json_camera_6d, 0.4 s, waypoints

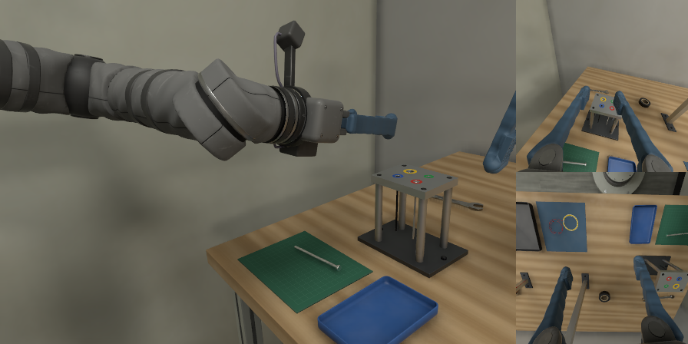R 283 1 315, 10 94 34, -67 -19 71, 124. L 155 -70 529, 76 -4 65, 64 22 -74, 50. Camera 359, -10 -94 -34
{"right": {"position": [0.283, 0.001, 0.315], "rotation": [-0.733, 0.297, -0.611, -0.673, -0.191, 0.715], "gripper": 0.124}, "left": {"position": [0.155, -0.070, 0.529], "rotation": [0.113, -0.976, -0.187, 0.636, 0.216, -0.741], "gripper": 0.050}}

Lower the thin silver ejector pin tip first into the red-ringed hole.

{"done": true}
